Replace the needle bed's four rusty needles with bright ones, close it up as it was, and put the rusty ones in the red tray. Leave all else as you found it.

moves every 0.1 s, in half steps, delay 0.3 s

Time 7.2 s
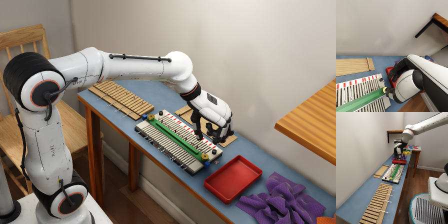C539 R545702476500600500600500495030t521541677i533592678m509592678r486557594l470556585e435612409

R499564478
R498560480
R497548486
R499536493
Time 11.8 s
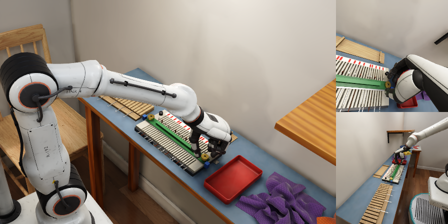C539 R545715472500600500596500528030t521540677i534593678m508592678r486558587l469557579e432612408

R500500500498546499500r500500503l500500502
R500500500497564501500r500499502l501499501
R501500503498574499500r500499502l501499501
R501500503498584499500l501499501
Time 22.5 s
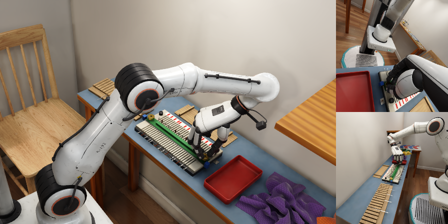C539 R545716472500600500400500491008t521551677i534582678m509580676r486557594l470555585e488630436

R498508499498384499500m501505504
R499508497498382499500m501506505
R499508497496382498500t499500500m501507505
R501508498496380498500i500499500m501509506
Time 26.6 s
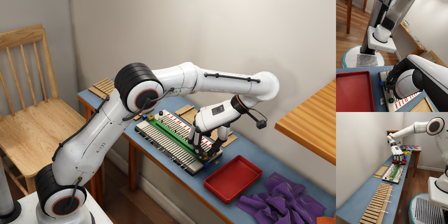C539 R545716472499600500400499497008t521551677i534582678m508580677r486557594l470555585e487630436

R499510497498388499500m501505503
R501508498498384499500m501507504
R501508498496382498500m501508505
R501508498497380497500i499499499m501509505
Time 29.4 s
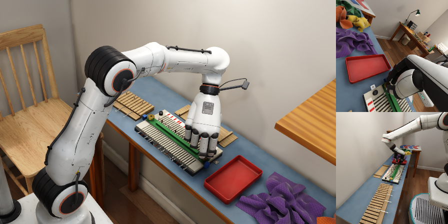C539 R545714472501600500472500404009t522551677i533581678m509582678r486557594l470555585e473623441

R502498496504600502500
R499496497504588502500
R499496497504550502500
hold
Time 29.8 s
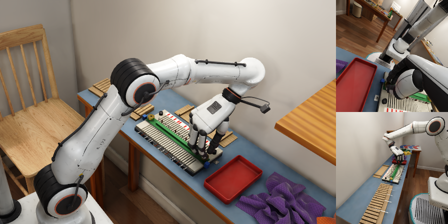C539 R545715472501600498406500467009t522551677i533581678m509582678r486557594l470555585e487630438

hold
R501500498
R501510498501500498500
R498518499501494498500
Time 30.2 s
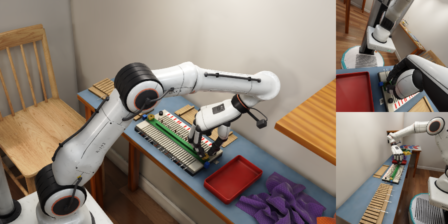C539 R545715472499600499400499498009t522551677i533581678m509582678r486557594l470555585e487629435

R497514501500458500500
R498510499500422500500
R500508500500400500500m500503503
R498508499498388499500m500505504
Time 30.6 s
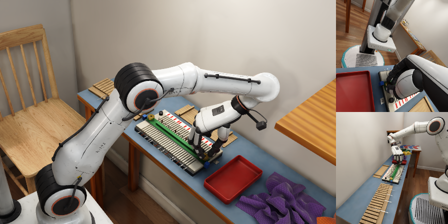C539 R545716472500600500400500493007t522551677i533581678m509579676r486557594l470555585e487630437

R498508499496384498500t499500500m500506504
R498508499496384498500t498501500m501508505
R498508499498384499500m501509506
R499508497498382499500m501510506
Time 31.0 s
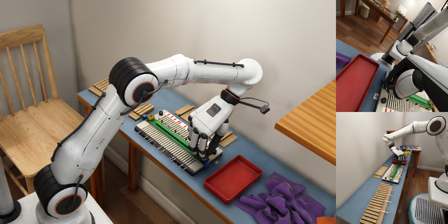C539 R545716472500600502434501425006t522551677i533581678m508577675r486557594l470555585e479627442

R499508497498382499500i501500500m501511506
R499508497499384497500m501512507
R499510497499392497500m501513507
R499510497499396497500m502515507
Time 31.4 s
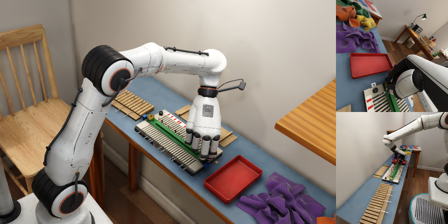C539 R545716472499600501516501401006t521551677i533581678m508576675r486557594l470555585e462617435

R499510497501398498500t499501499i499500500m502516507
R497510497501408498500
R497510497501414498500t500501499m501517508
R499506497501432498500t501500500m501517508
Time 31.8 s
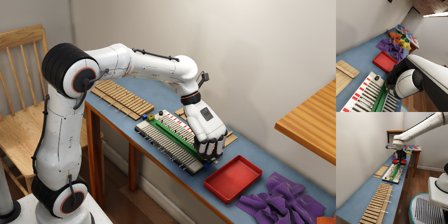C539 R545716472499600500583500444006t521551677i534581678m509577676r486557594l470555585e445612418

R499494497503466499500m501517508
R500490496502506501500m501517507
R501496498500548500500m501511503
R501498503501572498500m499491496
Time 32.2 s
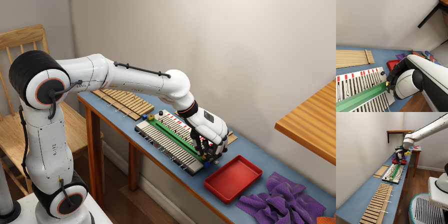C539 R545715472500600499600500497007t521552676i533581678m509581678r486557594l470555585e435612410

R501500503499584497500m499487494
R502500501498594499500
R502500501497600501500m500495498
R501500503499608502500
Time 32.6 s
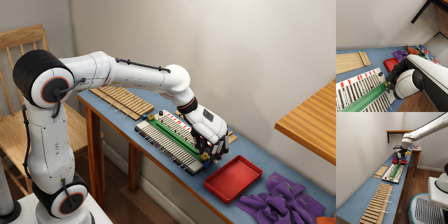C539 R545714472500600501592500460012t521552676i533581678m510590681r486557594l470555585e443612417

R501500503499612502500m500499500
R502502501498614504500
R500502500498614504500
R501502498499618502500
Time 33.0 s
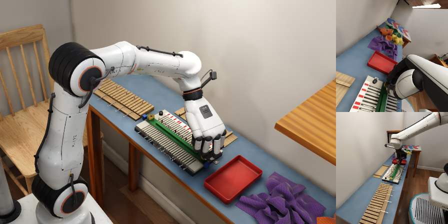C539 R545714472501600501537500407008t521552676i533581678m509582678r486557594l470555585e460617434

R501502498501614503500
R501500498501618503500
R501500498501614503500
R501500498502604501500
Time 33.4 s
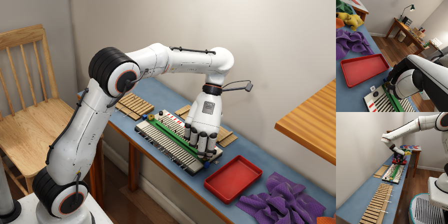C539 R545714472501600499452500412008t521552676i533581678m509582678r486557594l470555585e478627442

R502498496504598502500
R499502497504568502500
R499514497504530500500
R498516499503480499500
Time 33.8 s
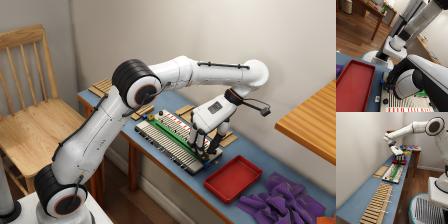C539 R546715472500600498403500476008t521552676i533581678m509582678r486557594l470555585e487630437

R501510498503434499500
R500510500500408500500m500503502
R500508500498392499500m500504503
R498508499498384499500m500506504
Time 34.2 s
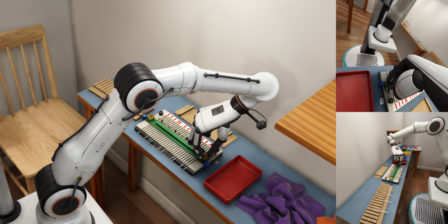C539 R545716472500600500401500484006t521552676i533581678m509579676r486557594l470555585e487630438

R499508497498382499500t500499501m501507505
R499508497496382498500m501509505
R498508499496384498500m501510506
R501508498498382499500t499499500m501511506
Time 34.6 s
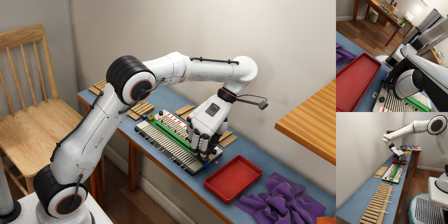C539 R545716472500600502444501417006t522552676i533582678m508576675r486557594l470555585e477626442

R499508497498386499500i501500500m501512506
R499508497499388497500m501513507
R499508497501392498500m502514507
R499510497501398498500m502515507
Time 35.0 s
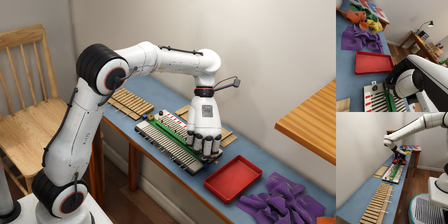C539 R545716472499600501528501404006t521552677i533581678m508577675r486557594l470555585e459616433

R499510497501406498500i499500500m502516508
R499510497501412498500m501517508
R499510497501422498500m501517508
R499510497501452498500t501500500m501518508
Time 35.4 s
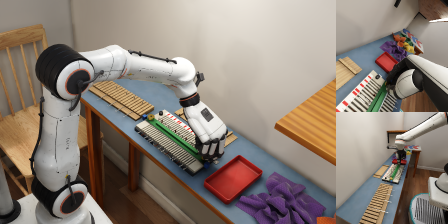C539 R545716472499600500589501454007t521551677i534581678m509577676r486557594l470555585e443612416

Rm501518508
Rm501518508
Rm501518508
Rm501519508
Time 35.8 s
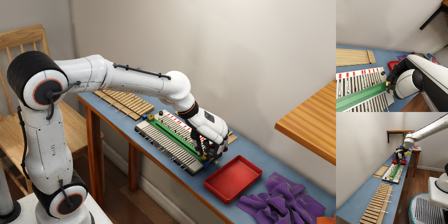C539 R545716472500600499600500498008t521551677i533581678m509579677r486557594l470555585e436611410

Rm501519507
Rm501519507
R502512496
R500502496m501519507
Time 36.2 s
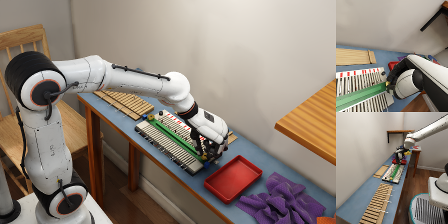C539 R545715472501600500600499498008t521551677i533581678m509580678r486557594l470555585e436611410

R500494496501504503500
R502494496502532501500
R502494501500562500500m499489496
R501498503498578499500m499484494
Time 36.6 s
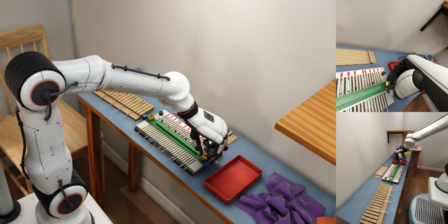C539 R544715472500600500600500497015t521551677i533581678m510593683r486557594l470555585e435612410

R501500503497586501500m499485494
R501500503497596501500
R501500503497604501500
R499500502497610501500t500501500
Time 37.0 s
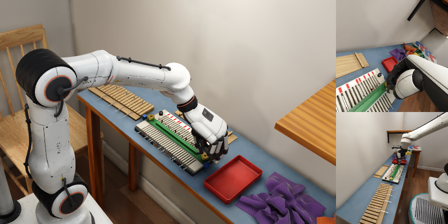C539 R545714472500600501588500453011t522551677i533581678m509586680r486557594l470555585e445612418

R500502500499610502500
R502502501499616502500
R502502501498616504500
R501502498501618503500
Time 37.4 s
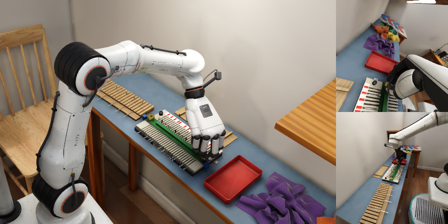C539 R545714472501600500527500404009t522551677i533581678m509582678r486557594l470555585e463618435

R501500498501618503500
R501498498501618503500
R501500498502608501500
R500498496504600502500
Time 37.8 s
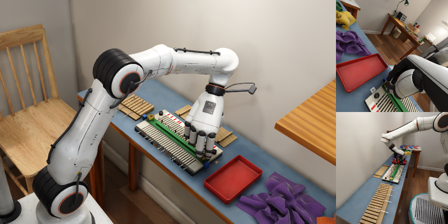C539 R545714472501600499443500418008t522552677i533581678m509582678r486557594l470555585e480628442

R500500496504588502500
R501508498504550502500
R498516499503506499500
R498512499503458499500
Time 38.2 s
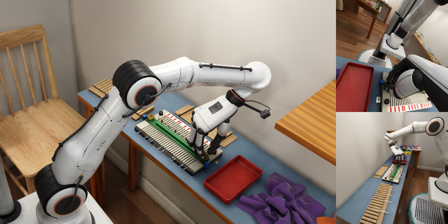C539 R546715472500600499401500484008t522552677i533581678m509582678r486557594l470555585e487630436

R500510500503418499500
R500508500500396500500t499500500m501503503
R498508499498388499500m501505504
R498508499498384499500m501506504
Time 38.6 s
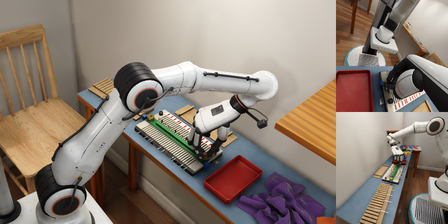C539 R545716472500600500401500485007t522552677i533581678m508579676r486557594l470555585e487630437

R498508499496382498500m501508505
R498508499496382498500m501509505
R498508499498382499500m501510505
R499508497498384499500t498500499i501500500m501511506
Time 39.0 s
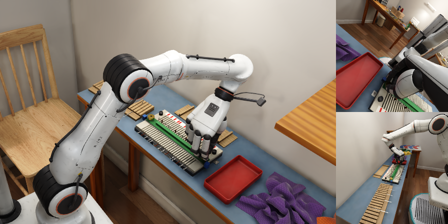C539 R545716472500600502453501412006t522552677i533582678m509577675r486557594l470555585e475625442

R499508497499384497500m501512506
R499508497499392497500m501513507
R499508497501396498500t499500500
R499508497500402500500i499500500m501515507
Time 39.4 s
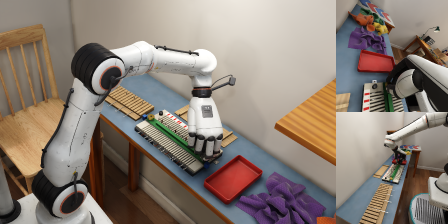C539 R545716472499600500539501408006t521551676i534581678m509577675r486557594l470555585e456615430

R497510497501410498500m501515508
R497510497501414498500t501500500m501516508
R497502497503434499500m501517508
R500492496503470499500m501517508
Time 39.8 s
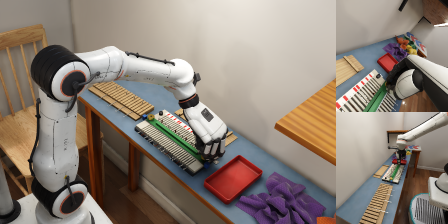C539 R545716472499600499592501461007t520551676i534582678m509578676r486557594l470555585e441611415

R502490496501510498500m501516507
R501494498501550498500m500503501
R499496502501574498500m499490495
R501498503500586500500m499488494
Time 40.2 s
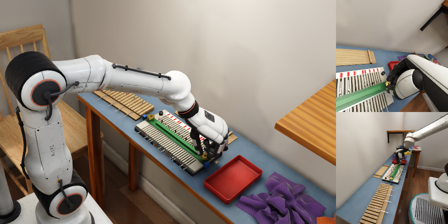C539 R545714471500600500600500497014t521551676i533582678m510592683r486557594l470555585e436612410

R501500503497594501500m500491496
R501500503497600501500
R501500503497606501500
R502500501499612502500
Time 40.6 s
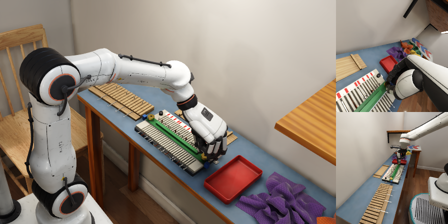C539 R545714472500600501582500443010t521551676i533582678m509584679r486557594l470555585e447612421

R502502501499614502500
R500502500498616504500
R500502500500618504500
R503502499501618503500
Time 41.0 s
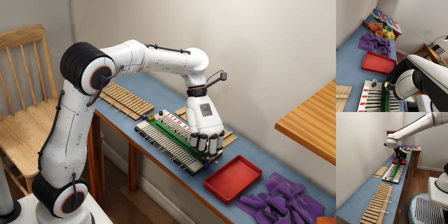C539 R545714472502600501515500401009t521551676i533582678m509582678r486557594l470555585e465619437

R501500498501616503500
R501498498502612501500
R502498496502604501500
R499498497504594502500
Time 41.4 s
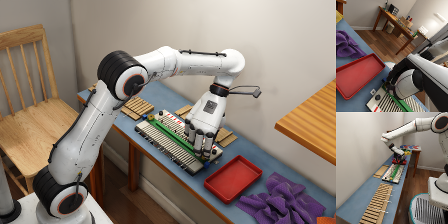C539 R545714472501600499432500427009t521551676i533582678m509581678r486557594l470555585e482629442

R499496497504564502500
R499494497504528502500
hold
hold
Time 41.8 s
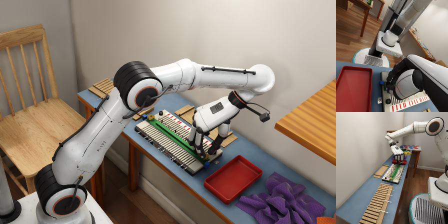C539 R546714472500600499400500493009t521551676i533582678m509581678r486557594l470555585e487630436

R498510499501498498500
R498520499501492498500
R497514501500460500500
R500508500500426500500
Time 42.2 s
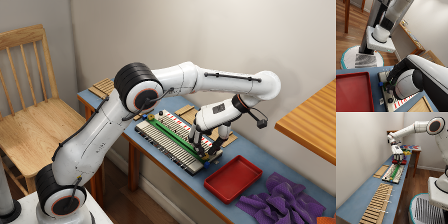C539 R546714472500600500400500499009t521551676i533581678m509581678r486557594l470555585e487629435

R500508500500404500500
R498508499498390499500t501506498i500496499m500501501r500501498l500500498
R498506499496386498500t501513496i499493498m500499500r500500496l501500496
R498506499496380498500t501514496i499492498m500498500r500500496
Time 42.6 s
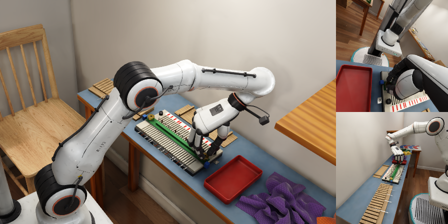C539 R545716472500600501408500461007t521551676i533582678m509577676r486557594l470555585e485630440

R499506497498382499500r500500496l501501496
R499504497498384499500t501506498i499495498m500500501r500500496l501501496
R498506499498384499500t501503499i499498499m500502501r500500496
R496506498498384499500t501500500i500500499m500504502r500501496l500501497
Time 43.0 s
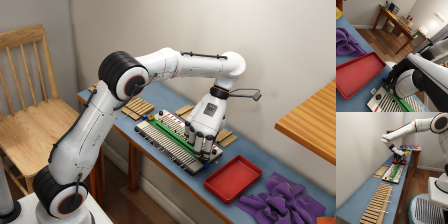C539 R545716472500600501470501405000t522558674i533579678m509574675r486557590l470556581e471623441

R497506497501390498500t501498501i500501501m500505503r500501496l500501497
R497506497501394498500t501496501i500502501m500506503r499501497
R497506497501398498500r499502499l500501500
R497506497501410498500t500496502r499501502l500500502
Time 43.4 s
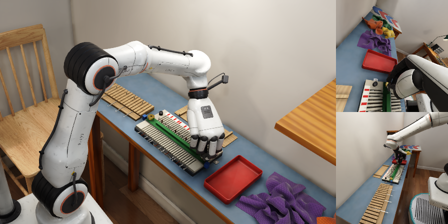C539 R545716472499600500554501416000t521557674i533578677m508574674r486557585l470557577e453614427

R495506496501420498500m501506503r500500504l501499503
R495504496500428500500r500499504l501498503
R497494497500458500500i501502501r500500503l501499503
R499486497501494498500r500500503l500499503
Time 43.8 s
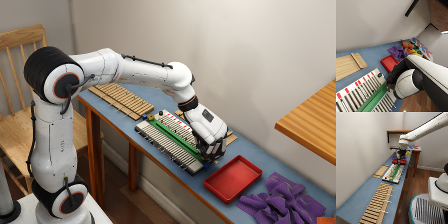C539 R545716472499600500594501465000t522556675i533578677m508575675r486559584l469558576e442611415

R501486498501536498500t500499500
R500492500501568498500t500498500i500501500m500502500r500500503l500500502
R501500503500582500500r500500503l500500503
R501500503500590500500r500500503
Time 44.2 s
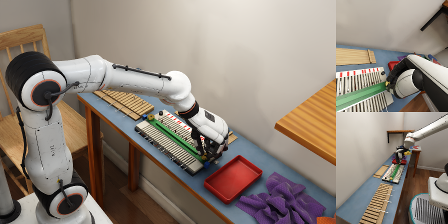C539 R545714472500600500600500493006t521553677i534581678m509580678r486558589l470556581e437611411

R502500501497598501500l501500502
R502502501497604501500r500499502l501500501
R501502503499610502500
R500502500498614504500
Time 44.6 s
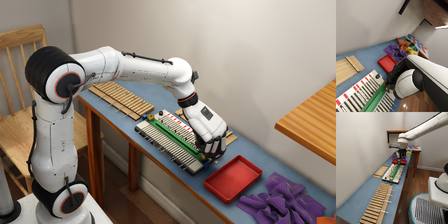C539 R545713472501600501575500434009t521551677i534581678m509582678r486558593l469556584e449613423

R500502500498616504500
R502502501498616504500
R503502499501618503500
R501502498501618503500
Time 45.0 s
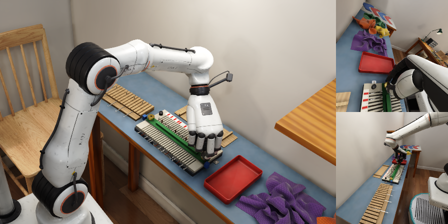C539 R545713472501600500502500400009t521552677i534582678m509582678r486557594l470556585e468621439

R501500498501614503500
R501500498502610501500
R500498496504600502500
R500498496504578502500
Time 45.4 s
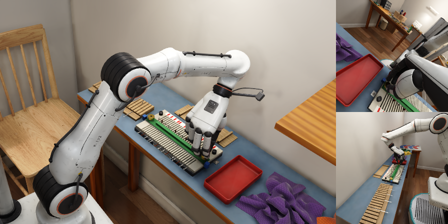C539 R545714472501600499424500435009t521552677i534582678m509582678r486557594l470556585e484629441

R501498498504542502500
hold
hold
R499498497501500498500
